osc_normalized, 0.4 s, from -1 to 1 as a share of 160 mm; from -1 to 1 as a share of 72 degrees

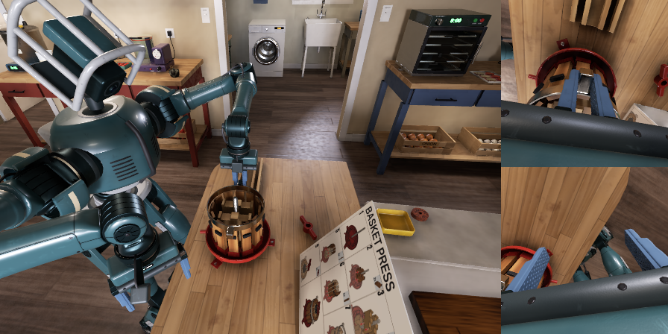R 385 -272 1003, 1 1 -100, -57 -82 -1, 106. L 386 128 957, 0 -1 -100, 96 28 -1, 17. Base. Camera 665 -440 1504, -31 73 -61, 93 38 -2

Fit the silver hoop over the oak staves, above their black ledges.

[0.000, 0.000, 0.000, 0.000, 0.000, 0.000, -0.92, 0.001, -0.003, -0.061, 0.000, 0.000, 0.000, 0.88, 0.000, 0.000, 0.000]
